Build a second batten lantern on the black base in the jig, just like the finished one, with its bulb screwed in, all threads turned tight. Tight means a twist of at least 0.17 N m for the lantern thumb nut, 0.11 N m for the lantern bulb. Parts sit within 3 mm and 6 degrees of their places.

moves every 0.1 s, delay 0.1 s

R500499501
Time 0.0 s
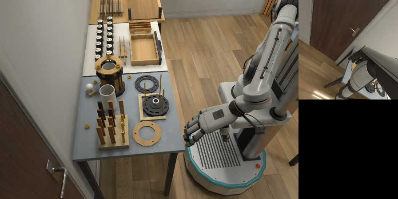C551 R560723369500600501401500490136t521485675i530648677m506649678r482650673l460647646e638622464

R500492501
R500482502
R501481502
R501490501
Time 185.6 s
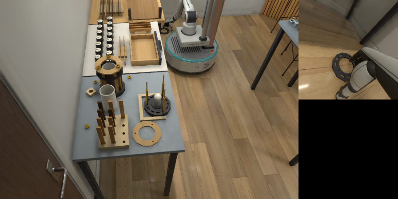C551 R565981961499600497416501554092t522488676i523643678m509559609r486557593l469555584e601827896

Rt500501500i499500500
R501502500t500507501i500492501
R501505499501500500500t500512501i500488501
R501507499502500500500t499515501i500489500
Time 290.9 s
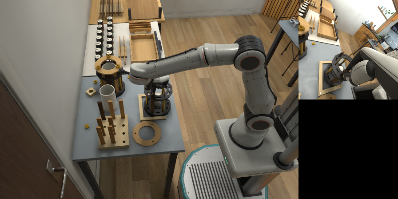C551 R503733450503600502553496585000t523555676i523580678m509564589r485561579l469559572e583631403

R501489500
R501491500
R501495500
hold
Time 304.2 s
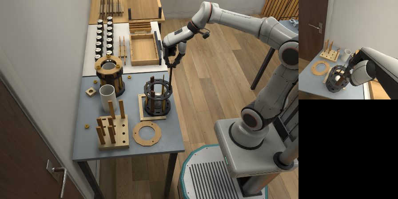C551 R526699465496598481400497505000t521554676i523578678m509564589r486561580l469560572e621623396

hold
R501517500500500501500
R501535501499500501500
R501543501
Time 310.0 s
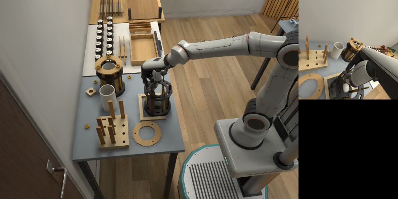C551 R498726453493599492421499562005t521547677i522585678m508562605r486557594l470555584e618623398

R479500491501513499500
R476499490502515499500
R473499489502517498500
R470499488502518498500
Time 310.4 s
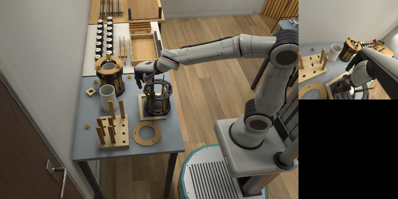C551 R488726448493600495436499577005t521547677i522585678m508562605r486557594l470555584e611623400

R470499488503518498500
R471499488503518498500
R472500487502517498500
R471500487501517498500
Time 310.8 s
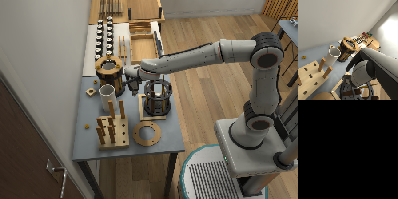C551 R477726444495600500456498590005t521547677i522585678m508562605r486557594l470555584e595626401

R471500488502517498500
R473502489502517498500
R477505490501514498500
R487512494500508499500
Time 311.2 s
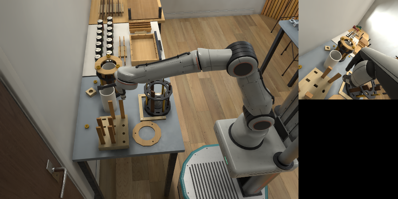C551 R463726438499600504484496599005t521547677i522585678m508562605r486557594l470555584e577634399

R496515498500503500500
R501509501500501500500
R501502501
R501499500
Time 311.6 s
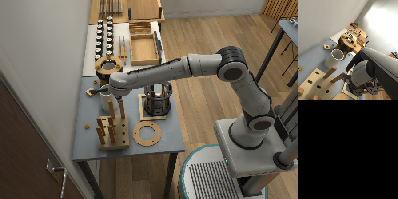C551 R461731437500600505489495599005t521547677i522585678m508562605r486557594l470555584e569639399

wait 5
R502499501
hold
hold
R501505501
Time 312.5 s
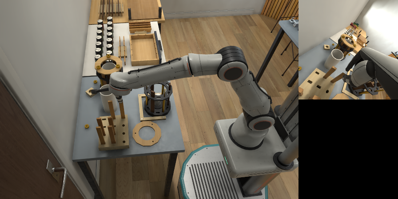C551 R461731437500600505489496599005t521547677i522585678m508562605r486557594l470555584e569639399

R501511501
R502514501
R502511500
R501506500
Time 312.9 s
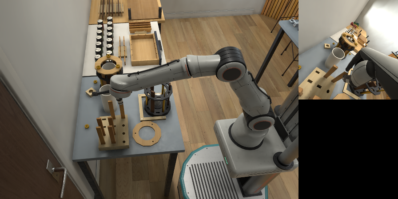C551 R461736438501600504489496599005t521547677i522585678m508562605r486557594l470555584e568639399

hold
hold
Rt500504500i500497500
Rt500506499i500495500
Rt500506499
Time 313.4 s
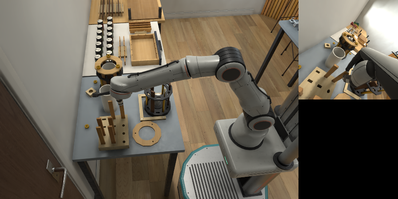C551 R461737438500600505489496599004t521548677i523585678m508562605r486557594l470555584e568640399

Rt500505500i500495500
Rt500504500i501495500
Rt501502499i501496499m500500499
Rt501507497i502492497m501500496r500501496l500501497
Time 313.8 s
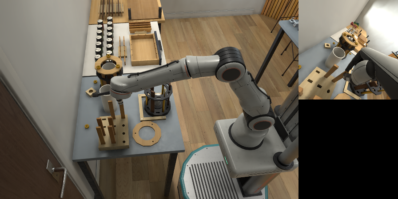C551 R461737438500600505489496599000t521553677i523580679m508562605r486557594l470555584e568640399

Rt501511496i502488495m501500495r500500496l501501496
Ri501490496m500500495r500500496
Rt501512496i501489496m500500496r500500496l501501496
Rm500500496r500500496
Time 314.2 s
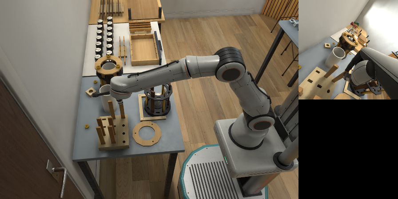C551 R461737437500600505489496599000t521553676i523578678m509562600r486557590l470556581e568640399

Rm500500496r500501496l500501497
Rm500500496r500501496l500501497
R501495500m500500496r500501496l500501497
R501476500m500500496r499501496l500501497
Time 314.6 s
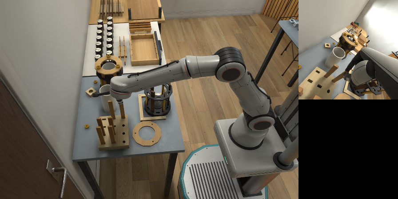C551 R461737438500600505489496599000t521554676i523578678m509563596r486558585l470558577e568640399

R502456501m500500496r499501497l500501497
R505446503500498500500m500501496r499501497
R508447507500495500500
R515451513500490500500m500501498r500502499
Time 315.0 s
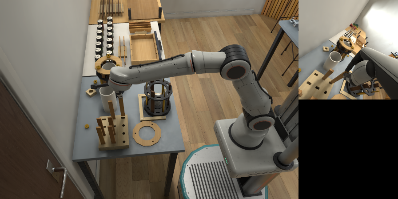C551 R461721438500600505488495599000t521554676i523578678m509563591r486559581l469559573e573637399

R521455519500485500500
R525458523500483500500
R527458524500482500500
R527462524500482500500
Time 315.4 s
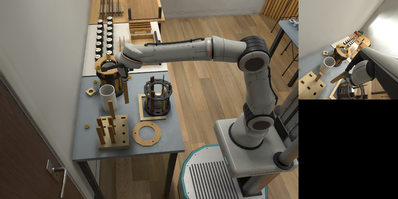C551 R469701446499600505468495595000t521554676i523578678m509564589r486560580l469559573e588629401

R527466524500482500500
R528471525500482501500
R527476524500483501500
R527482524500483500500
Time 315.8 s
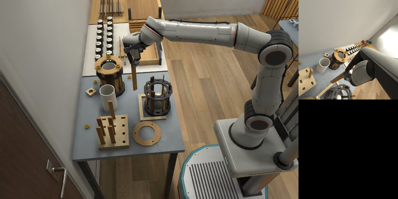C551 R480687457498600504443496582000t521554676i523578678m509564589r486560580l469559573e605624402

R527487524500482500500
R527492525500481500500
R525497523500483501500
R519510518500488501500
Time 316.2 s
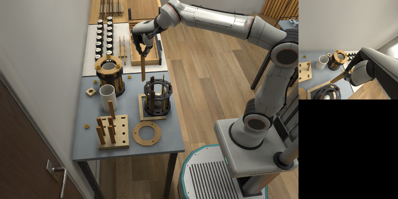C551 R490681466497600503425496566000t521554676i523578678m509564589r486560580l469559573e614623401

R512523510500493500500
R505526504
R501519501501499500500
R501512499
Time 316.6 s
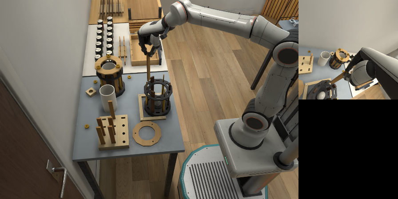C551 R496688473497600502415496553000t521554676i523578678m509564589r486560580l469559573e616623400

R501508499
hold
hold
hold
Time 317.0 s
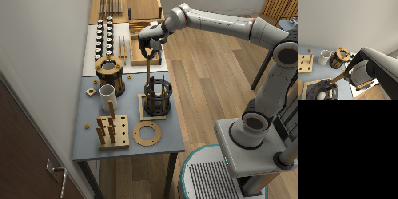C551 R497693473496600503415495553000t521554676i523578678m509564589r486560580l469559573e616623400

R501500499
hold
hold
hold
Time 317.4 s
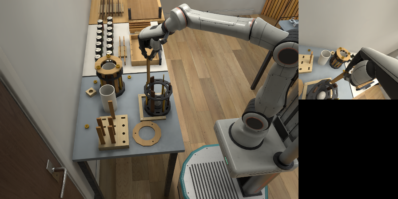C551 R497693473496600503415495553000t521554676i523578678m509564589r486560580l469559573e616623400

hold
Rt503512496r500501499
R500499499
hold
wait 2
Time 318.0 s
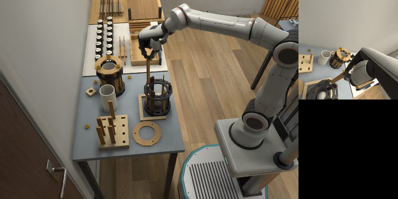C551 R496693473496600503415495553000t522554676i523578678m509564589r486561580l469559572e616623400

R500504500
R500508500
R500509500500501500500
R500508500
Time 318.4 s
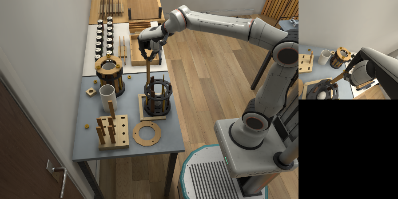C551 R496694473496600503415495553000t522554676i523578678m509564589r486561580l469559572e616623400

R501509499
R501509500
R501505500
hold
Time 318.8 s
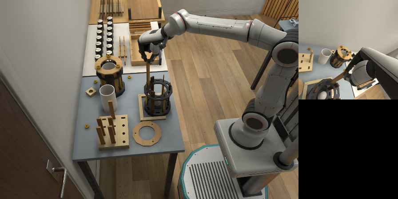C551 R496699473497600503416495554000t522554676i523578678m509564589r486561580l469559572e615623400

hold
hold
R500500499
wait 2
R501499500
R501502500
R501517500500500501500
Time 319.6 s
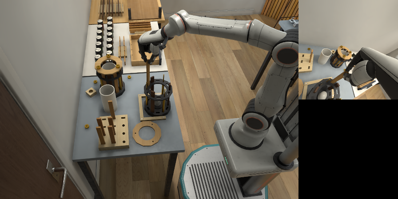C551 R496699473497600503416495554000t522554676i523578678m509564589r486561580l469559572e615623400

R502533500
R502542500
R501541499
R501539499
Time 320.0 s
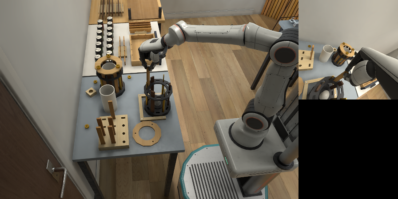C551 R497713473496600503416495553000t522554676i523578678m509564589r486561579l469559572e614623402

R501537499
R501528500
R501519500
R501508500
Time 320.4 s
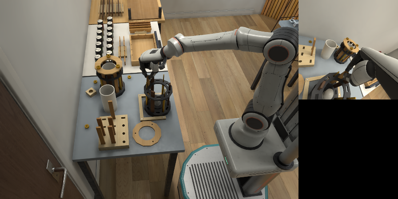C551 R497728473496600503416495553000t522554676i523578678m509564589r486561579l469559572e610624404

hold
hold
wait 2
R500502499
R500505499
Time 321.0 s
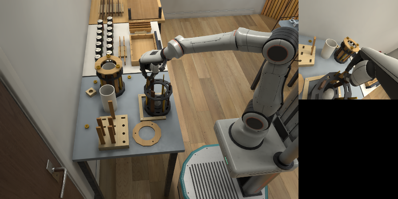C551 R497729473496600503416495554000t522554676i523578678m509564589r486561579l469559572e609624405

R501505499
R501504499
R501503500
R500503500
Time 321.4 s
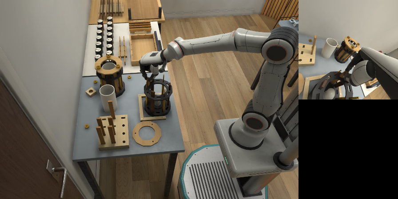C551 R497731473496600503416495554000t522554676i523578678m509564589r486561579l469559572e609624405

R500503500
R501504499
R501503499
hold
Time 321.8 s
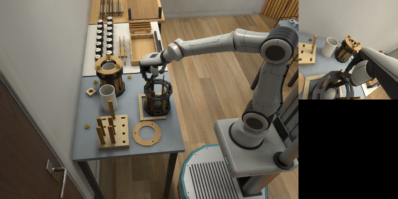C551 R497734472496600503416495554000t522554676i523578678m509564589r486561579l469559572e608624406

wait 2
R501500500t501509497i501492497
Rt500503499i500497499
Rt500499500i500501500
Rt500499500i500501500
Rt501498500i500502500
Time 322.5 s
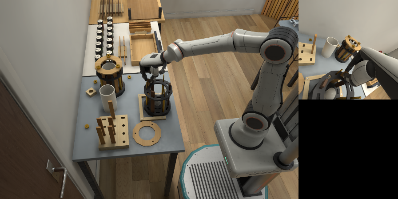C551 R497734473496600503416495554000t521552676i523579678m509564589r486561579l469559572e608624406

Rt501498500i500502500
Rt500497500i499503500
Rt500498500m500500501r500500501l500500501
Ri499503500m500501505r500499502l501497504
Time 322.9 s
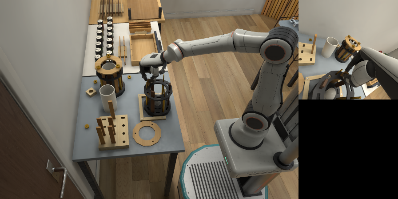C551 R497734473496600503416495554002t522550676i523581678m509564589r486561579l469559572e608624406

Rt500499500m500498509r500497509l501497508
R500500500i500502500m500498511r500498506l500498505
Rr500496506l500499503
Rm499500503r500498505l500500502
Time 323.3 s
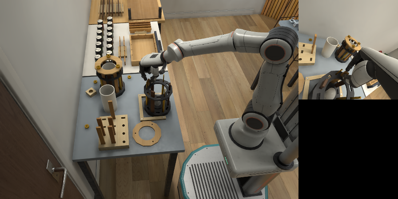C551 R497734473496600503416495554004t522548676i522585678m509563598r486558587l469556579e608624406

Rm499500503
Rm499500503l501500502
R501496499m500500503r500501502l501500502
R500478498m500500502r500501502l501500502
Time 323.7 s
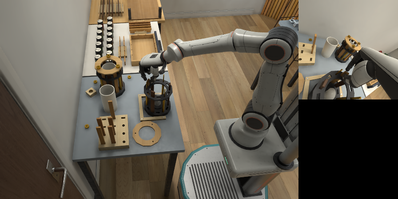C551 R497734473496600503416495554004t522548676i523585678m509562603r486556591l469556581e607624406

R498461495501501500500l500500503
R492467485500505500500
R485484475500508500500m500500501
R481494470500510499500
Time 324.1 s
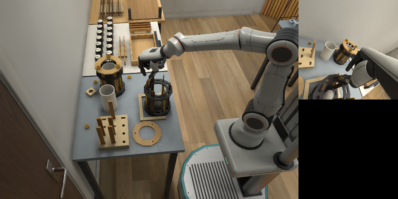C551 R495722470495600504417494556004t522548676i523585678m509562605r486557593l469556584e612623402

R479498466500512499500l501500500
R477501463500513500500
R474503460500513500500
R474503459499514500500
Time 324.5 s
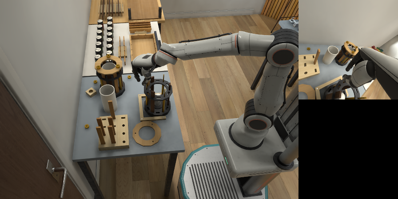C551 R486721455496600504429494570004t522548676i523585678m509562606r486557593l470556584e609624401

R473503457499514500500
R472503456499514500500
R472503456499515500500
R473504457499515499500
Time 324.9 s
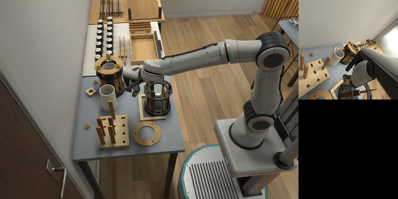C551 R475723437497600505445495583004t522548676i522585678m509562606r486557593l470556584e597626399

R474504457499514499500
R474504457499514499500
R474503457499514500500
R474503458499514500500
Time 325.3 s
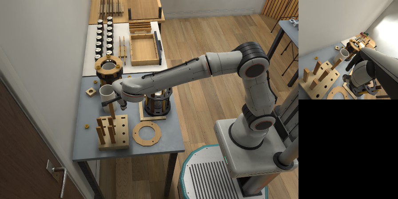C551 R463724418499600505466495594004t522548676i522585678m509562606r486557593l470556584e580632394

R475505461499513499500
R478507464499512499500
R485512476499508500500
R494516490499503500500
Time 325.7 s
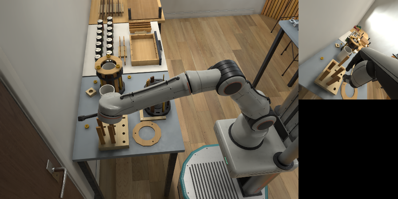C551 R453726400500600506486494599004t522548676i522585678m509562606r486557593l470556584e563645385

R499511500
R501503502
hold
hold
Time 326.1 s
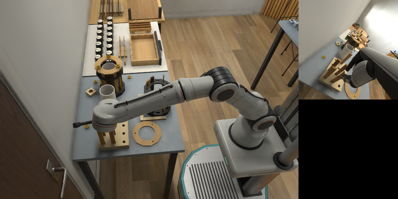C551 R451731397500600505489495599004t522548676i523585678m509562606r486557593l470556584e559648383

hold
hold
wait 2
R501499502
hold
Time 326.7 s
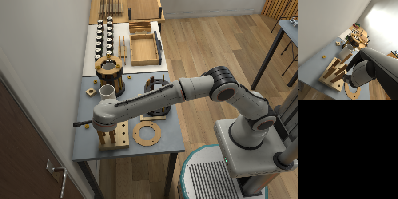C551 R451731397500600505489495599004t522548676i523585678m509562606r486557593l470556584e560648383

hold
hold
R501506500
R501512501
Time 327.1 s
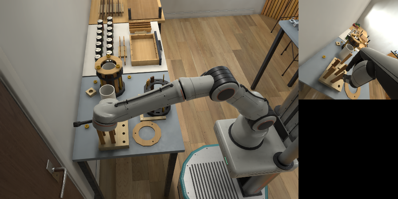C551 R451731397500600505489495599004t522548676i523585678m509562606r486557593l470556584e560648384

R501515501
R501511501
R501507501
hold
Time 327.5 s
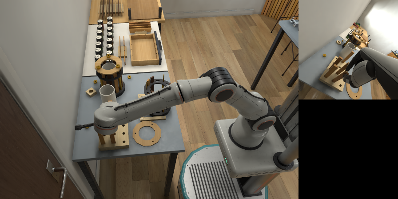C551 R451737397500600505489495599004t522548676i523585678m509562606r486557593l470556584e559649383

hold
Rt500501500i500498500
Rt499503500i500496500
Ri500496500
Rt499503500i500495500
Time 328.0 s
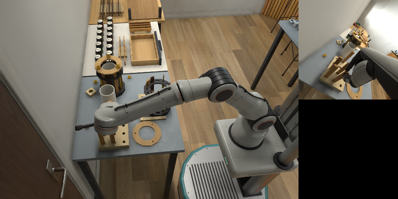C551 R451737397500600505489495599001t522550676i523583678m509562606r486557593l470556584e559649383

Rt500503500i500495500
Rt500503500i500495500
Rt501500500i500498499
Rt501505498i501494497m500500498r500500498l500500499
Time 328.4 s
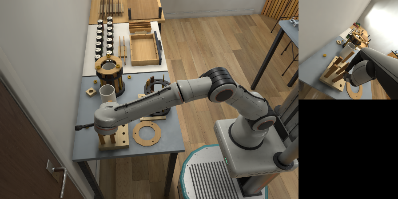C551 R451737397500600505489495599000t521552677i523579679m509562606r486557593l470556584e559649383

Rt501510497i502490496m500499495r500500496l500500496
Rt501512496i502489496l501500496
Rm500500495r500500496l501501496
Rm500500495r500500496l501501496
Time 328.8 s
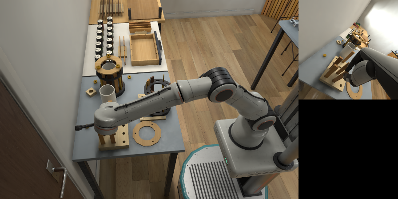C551 R451737397500600505489495599000t521552676i523578678m509562602r486557590l470556581e559649383

Rr499500496
Rm500500496r499501496l500501497
Rm500500496r500501496l500501497
R501495500
